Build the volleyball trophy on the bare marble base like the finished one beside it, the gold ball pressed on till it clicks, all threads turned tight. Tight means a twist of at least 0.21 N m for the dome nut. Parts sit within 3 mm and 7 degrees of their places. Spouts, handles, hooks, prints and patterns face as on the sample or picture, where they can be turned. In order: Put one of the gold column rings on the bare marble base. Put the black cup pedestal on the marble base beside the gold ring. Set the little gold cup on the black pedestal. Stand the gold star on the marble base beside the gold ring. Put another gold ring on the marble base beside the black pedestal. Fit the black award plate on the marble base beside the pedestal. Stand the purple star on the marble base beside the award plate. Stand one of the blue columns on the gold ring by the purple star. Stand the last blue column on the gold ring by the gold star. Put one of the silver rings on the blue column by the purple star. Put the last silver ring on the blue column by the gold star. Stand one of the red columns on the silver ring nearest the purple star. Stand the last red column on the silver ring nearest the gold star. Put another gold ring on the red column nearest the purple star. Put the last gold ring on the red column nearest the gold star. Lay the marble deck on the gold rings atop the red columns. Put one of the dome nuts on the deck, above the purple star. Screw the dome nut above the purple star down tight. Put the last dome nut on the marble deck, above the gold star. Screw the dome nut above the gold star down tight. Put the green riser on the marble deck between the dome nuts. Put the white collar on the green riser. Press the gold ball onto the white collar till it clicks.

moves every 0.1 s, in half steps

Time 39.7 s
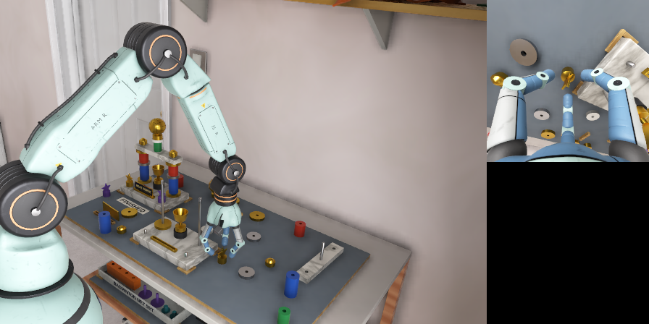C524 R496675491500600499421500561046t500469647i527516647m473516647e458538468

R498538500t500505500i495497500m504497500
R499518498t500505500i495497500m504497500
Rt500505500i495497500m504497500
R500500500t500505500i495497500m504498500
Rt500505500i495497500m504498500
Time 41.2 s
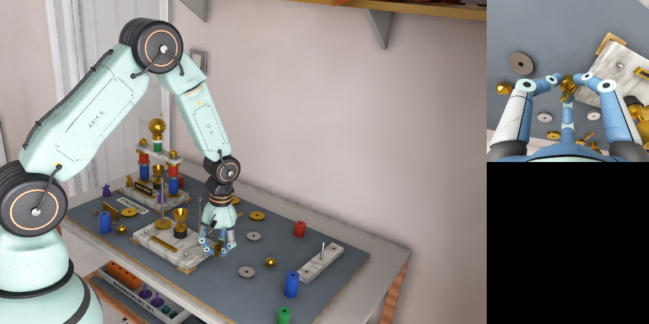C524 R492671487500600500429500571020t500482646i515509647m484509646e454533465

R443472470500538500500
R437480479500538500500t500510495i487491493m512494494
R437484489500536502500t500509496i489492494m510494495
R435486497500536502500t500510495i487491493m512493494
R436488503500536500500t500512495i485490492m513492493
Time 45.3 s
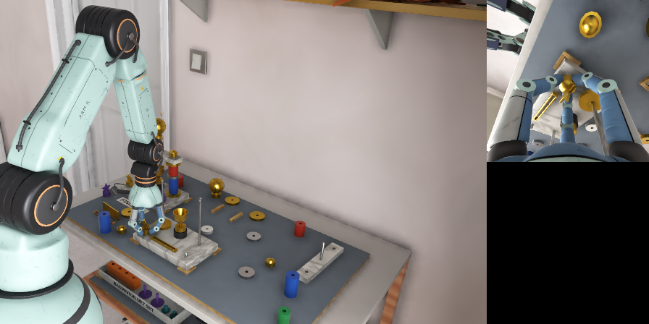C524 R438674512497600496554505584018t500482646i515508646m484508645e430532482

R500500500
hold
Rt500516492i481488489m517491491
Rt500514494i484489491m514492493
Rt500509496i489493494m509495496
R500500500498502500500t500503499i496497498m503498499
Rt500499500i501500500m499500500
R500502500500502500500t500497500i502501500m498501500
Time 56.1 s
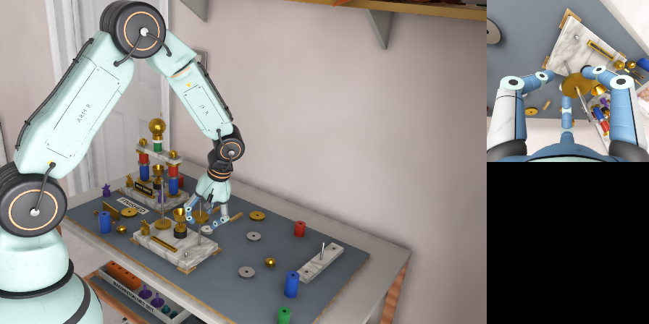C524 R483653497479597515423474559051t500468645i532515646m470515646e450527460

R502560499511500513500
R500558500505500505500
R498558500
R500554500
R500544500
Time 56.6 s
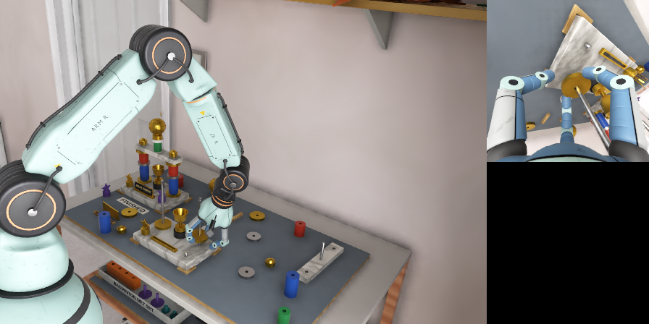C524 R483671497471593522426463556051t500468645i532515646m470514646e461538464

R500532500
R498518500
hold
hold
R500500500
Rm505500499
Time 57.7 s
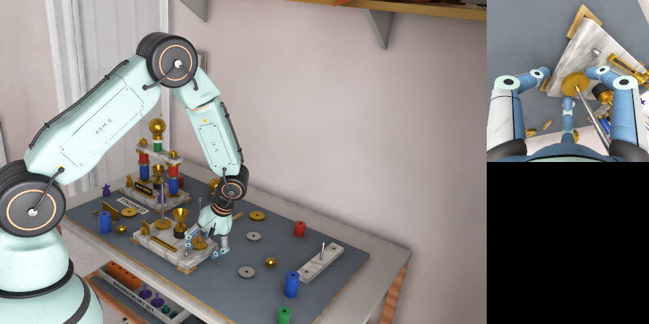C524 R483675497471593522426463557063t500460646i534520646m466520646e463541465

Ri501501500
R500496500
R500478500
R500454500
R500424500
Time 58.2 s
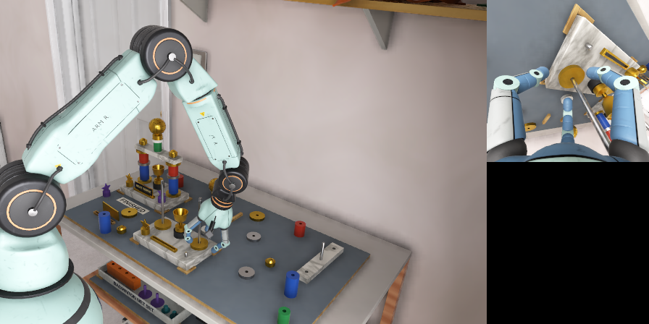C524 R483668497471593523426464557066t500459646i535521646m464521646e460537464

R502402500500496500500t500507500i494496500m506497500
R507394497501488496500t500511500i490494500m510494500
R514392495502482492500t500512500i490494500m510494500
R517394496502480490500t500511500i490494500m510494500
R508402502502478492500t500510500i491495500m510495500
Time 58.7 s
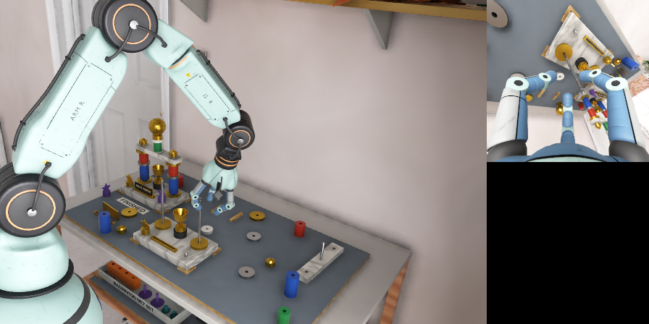C524 R486640496475595520417468546038t500474646i523513646m476514646e446523455

R477420521502472490500t500509497i488493496m512493496
R443442540503468488500t500504500i496498500m504498500
R418468551503468488500t500509497i489494495m511494495
R410486553503466488500t500519491i478487486m522487486
R410496551503466488500t500503499i495497498m505497498
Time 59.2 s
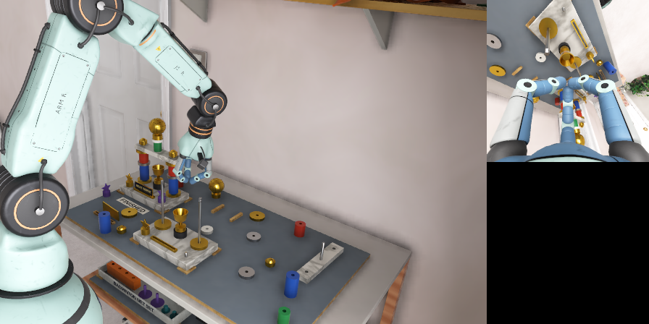C524 R468628508480597515404478518000t500491641i506503639m494503639e430515452

R412502551503466488500t500490504i511506506m490506506
R412506551500466490500
R413508549500466490500t500494503m492505504
R411510549500466490500
R411512549500466490500
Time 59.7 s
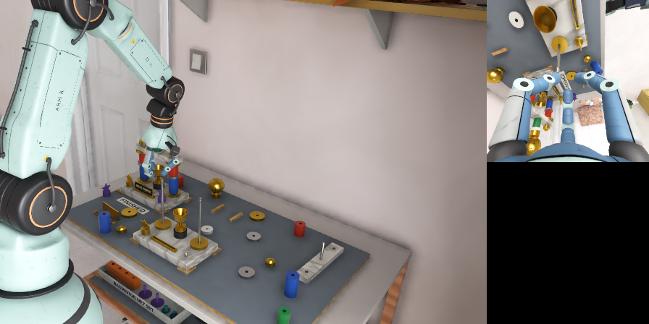C524 R444631522487599510402489486025t500479647i518510646m483510646e422514455

R413516548500466492500
R411520549500464492500
R411526547500464492500
R415530546500466492500
R417538546497466493500
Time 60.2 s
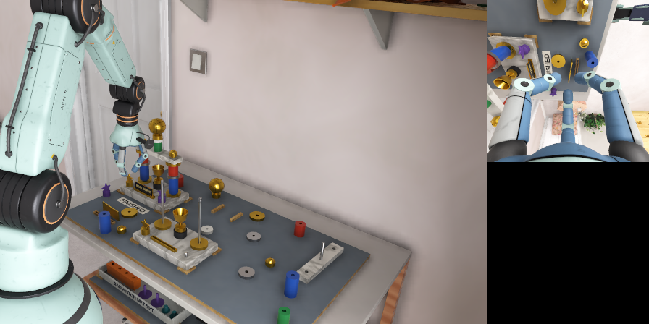C524 R420637535494600505411497455025t500479647i518510646m482510646e416517465

R420550543497466493500
R427568539497466493500
R444580530497470495500
R463592518499474496500
R477598509499476496500
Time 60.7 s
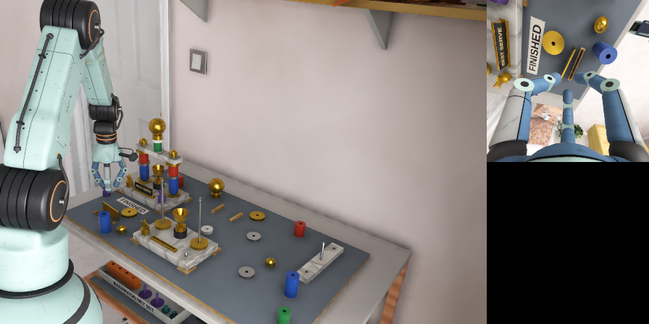C524 R405659543499600501428500431025t500479647i518510646m482510646e410528484

R491580504499482498500
R497552503500490498500
R500526500500494498500
hold
hold
hold
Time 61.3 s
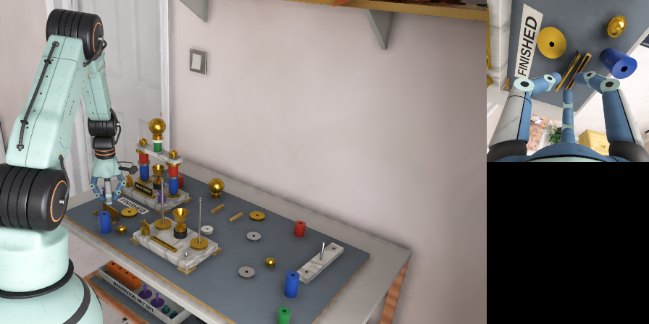C524 R404668543500600500433500426025t500479647i518510646m482510646e409536492

R500518500
R500534500t500505500i496498500m504498500
R500540502
R500536500t500505500i496498500m504498500
R500520500t500505500i496498500m504498500
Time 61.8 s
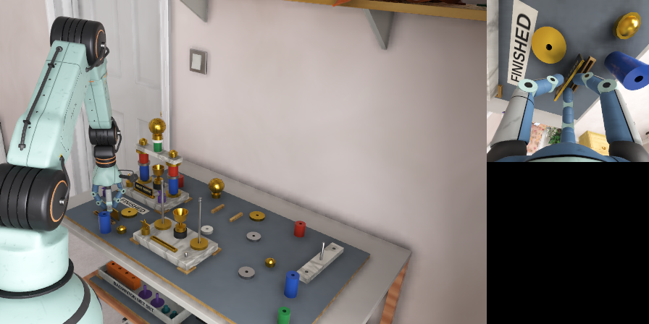C524 R404676543500600500433500425017t500484647i515508646m486509646e409540497

Rt500505500i496498500m504498500
R500500500t500505500i496498500m504497500
Rt500505500i496498500m504497500
Rt500500499i496497500m502499500
Ri495497500m499500500
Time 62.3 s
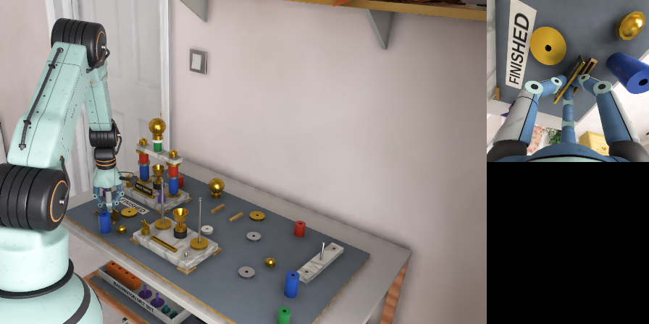C524 R404677543500600500433500426007t500489647i510507647m490507647e409541497

R500498500t500500499i495496499
R500482500500504500500t500505499i497498498m504497498
R500464498500510500500t500509496i494496495m510494495
R501454496500522500500t500513494i490493492m514491492
R503452495500532500500i489491492
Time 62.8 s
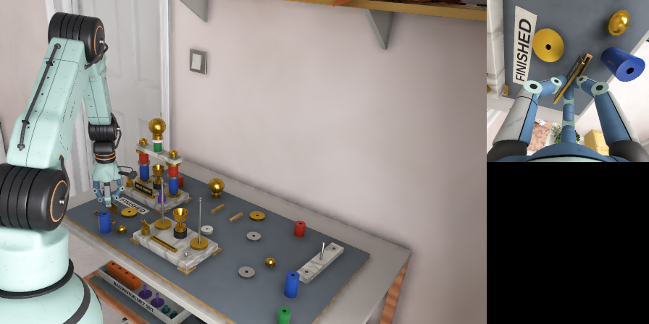C524 R404671543500600500427500432002t500490646i506505646m493505646e409537493

R505454489500536500500i490491493m509492494
R508458483500536500500
R511464478500536500500
R516470477500538500500i491491493
R518478477498538501500
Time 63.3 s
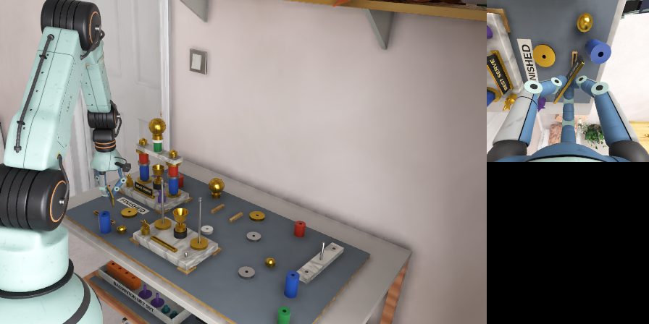C524 R406660538501600501408501461001t500490646i506505646m494505645e410529484

R518482477498538501500
R520486476500536500500i491490493m508491494
R520488476500536500500
R520490476498536500500
R522490476498536500500
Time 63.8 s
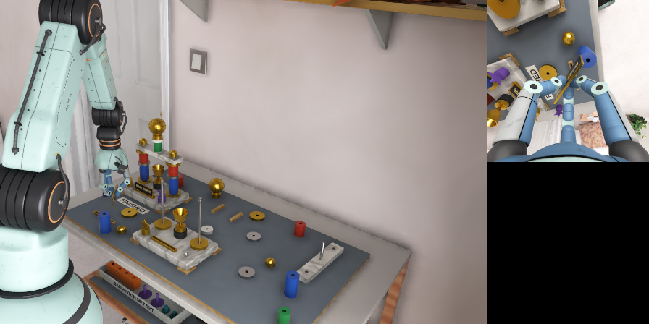C524 R412656532500600500400500495001t500490647i506505646m493505645e413524478

R522492476500536500500
R524494477500536500500
R524496477500536500500i492490494m507491494
R521496478500538500500
R521494478498538500500
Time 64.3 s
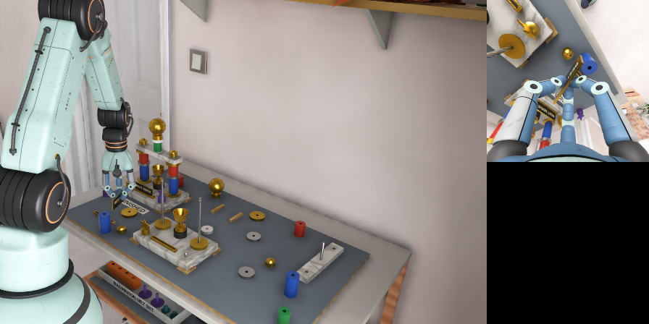C524 R418654525500600500405500530001t500490647i506504646m493505645e415522473

R523496479498536500500
R526498477500536500500
R526498477500536498500
R523496479500536498500
R523498481500536500500i493489494m506491495
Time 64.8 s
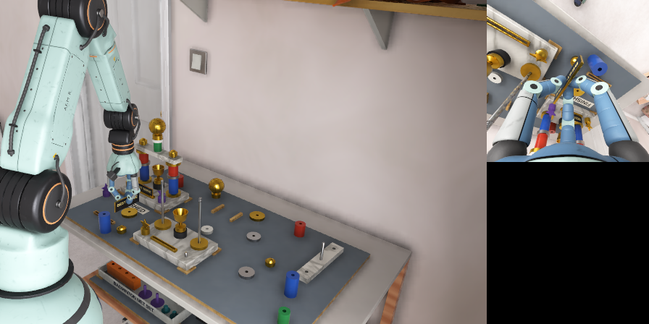C524 R424653519500600500421500561001t500490647i506504646m493505645e417520469

R525498479500538500500
R525498479498538500500
R525500479498536500500t500513493
R525500479500536500500
R525500481500536500500
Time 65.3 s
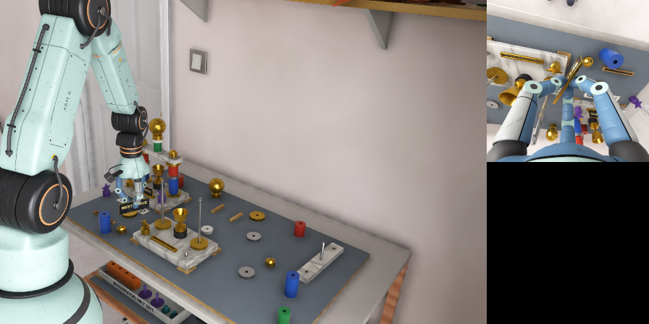C524 R431653514500600500447500585001t500489647i506504646m493504645e420518466

R525500481500536500500
R527500482500538500500i494489494m505491495
R527500482500536500500
R527502482500536500500
R527504482500536498500
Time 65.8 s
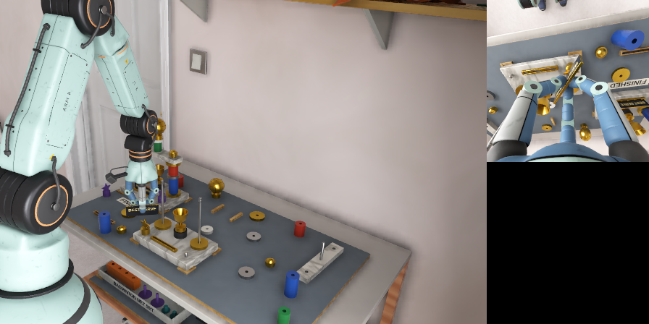C524 R439653508500600500479500598001t500489647i506504646m493504645e422518464

R527504482499538498500
R527504482498536500500
R527504482500536500500i494490494m504491496
R526506484500538500500
R528508484500538500500
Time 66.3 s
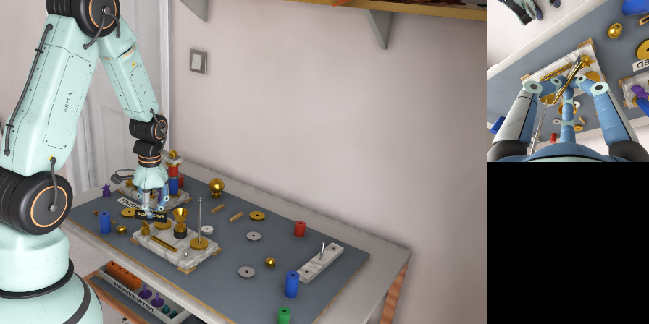C524 R446655503500600500515500599001t500489647i506504646m493504646e425518462

R528512484500536500500
R528514486500536500500
R526518487500538500500
R523528489500538498500
R518536492500534498500
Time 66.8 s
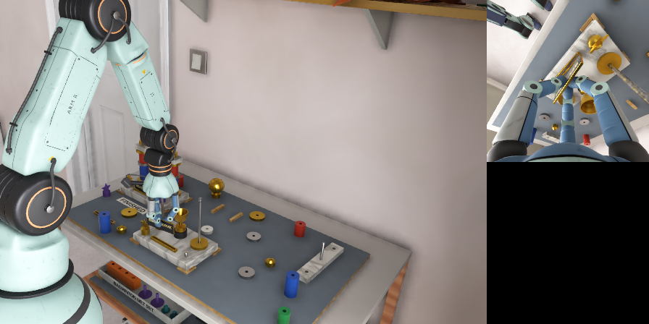C524 R453660500500600500548500588001t500489647i506504646m493504646e430520465

R512536494500526500500
R504530499500518500500
R502518500500510500500
hold
hold
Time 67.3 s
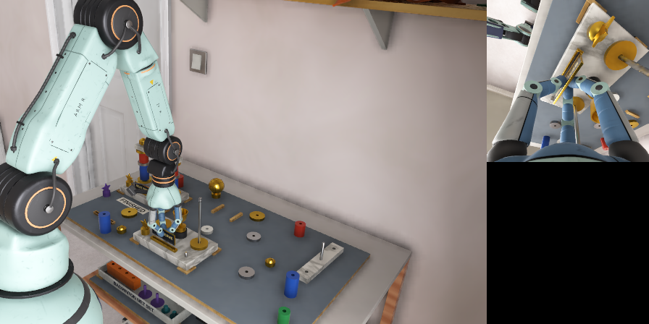C524 R455666499500600500561500579001t500489647i506504646m493504646e434524469

hold
R500502502493502496500t501514492
R499506504485502494500
R497508503485502494500
R500508502487502495500
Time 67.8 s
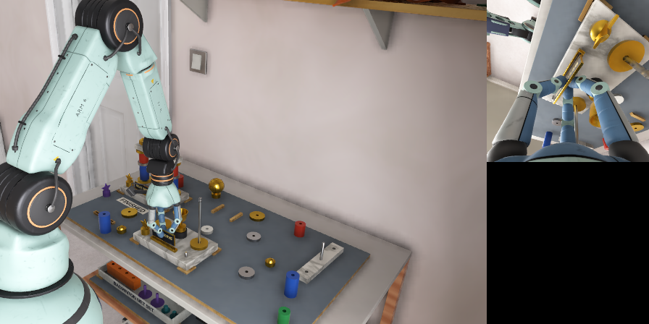C524 R455667499503600491562505578001t500489647i506504646m493504646e434526472

R500506502493500496500
hold
hold
hold
R500504500
R500508500502500500500
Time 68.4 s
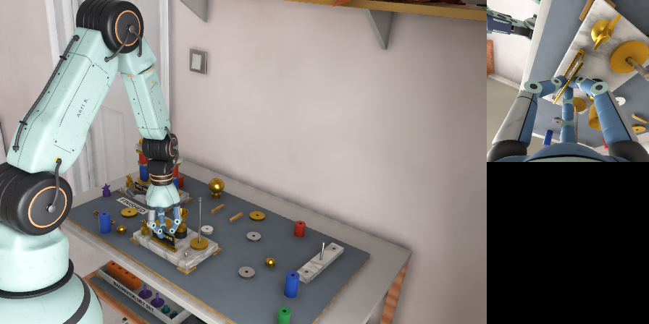C524 R455668499505599489562506578001t500489647i506504646m493504646e434527474

R498508501
R498506501
R500506502501500502500
R502506500505500505500
R502508499506500508500
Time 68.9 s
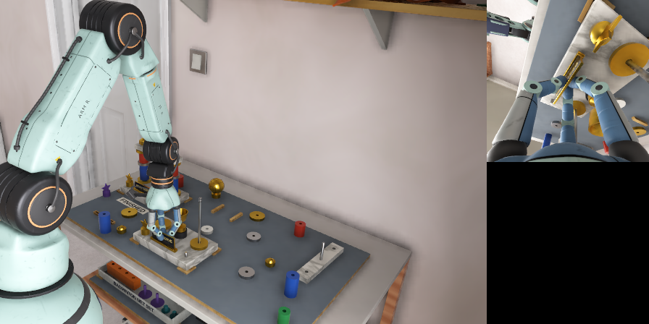C524 R454670500502600491562506578001t500489647i506504646m493504646e435528475

R503508497506500508500
hold
hold
hold
R500500500500498500500t500507496i497495497m502495498
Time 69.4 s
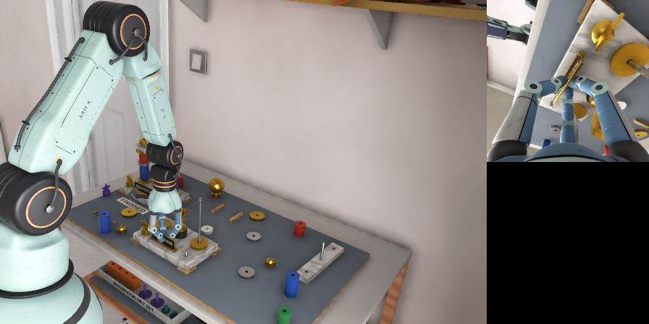C524 R455671499499600494561505579001t500489647i506504646m493504646e437528474

Rt500499500i499500500m501500500
Rt500498500i502501500m498501500
Rt500497500i504502500m496502500
Rt500493500i509505500m491504500
Rt500492499i510505500m491504500
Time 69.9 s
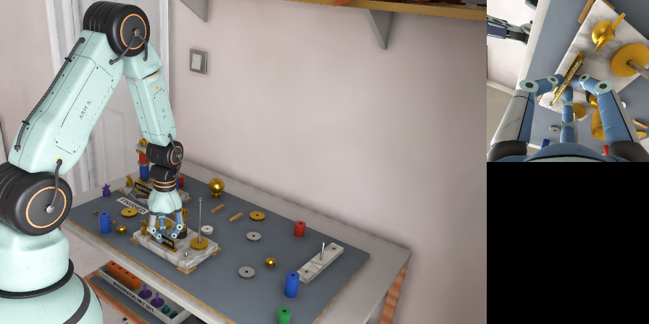C524 R455671499499600494561505579015t500483647i512508646m487507646e437528474

Rt500496500i507503501m494503501
R500484500i503501501
R498466500500498500500t500496500i504502501m495503501
R479450503500488500500t500488500i511506500m489507500
R453444510501476502500m490506500
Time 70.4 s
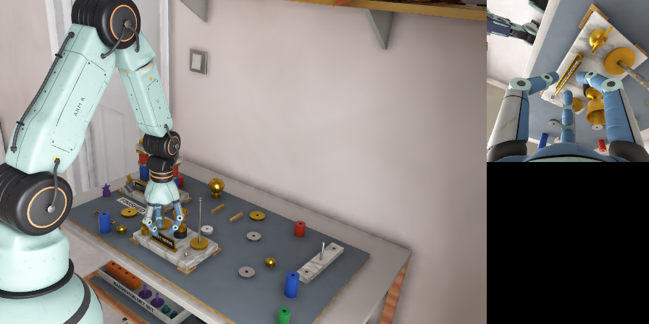C524 R451663500499600494556505583037t500472647i523513647m477513647e433524470

R433456521501470502500
R429474533501468502500i503502500
R428486545501464502500
R431492550501464502500
R432494556501466502500
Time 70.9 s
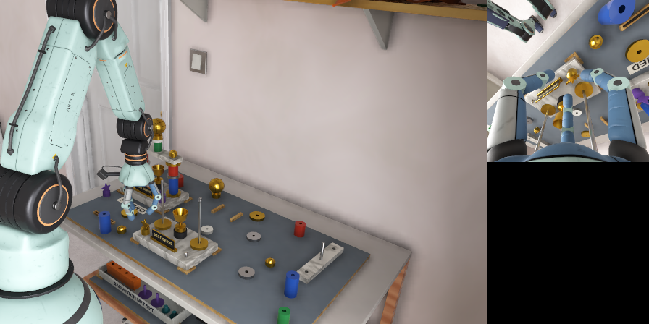C524 R433657511500600495527505596047t500468647i527516647m473516647e422520469

R437496559501466502500
R438498562501464502500
R442500563503466503500
R444500565501466502500
R447500568501466502500
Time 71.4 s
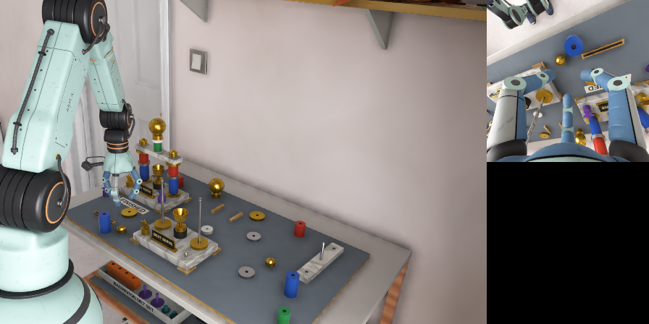C524 R416656528500600496494504600047t500468647i527516647m473516647e415524477

R449500570503464503500
R451502571504464501500
R455502572502466500500
R456504574502466500500
R458504574501466502500
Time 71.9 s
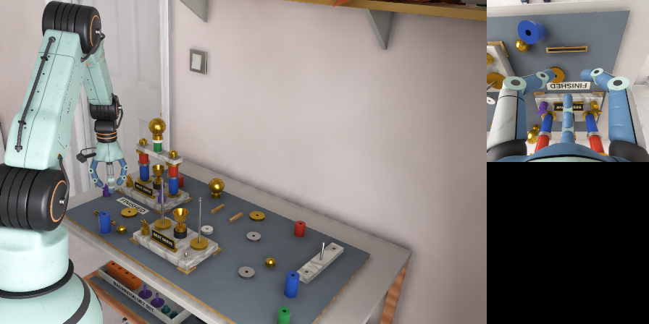C524 R404657548500600498461502592047t500468647i527516647m473516647e409531488

R458504574501464502500
R462508575504464501500
R463510578504466501500
R466514576504466501500
R471518573502466500500
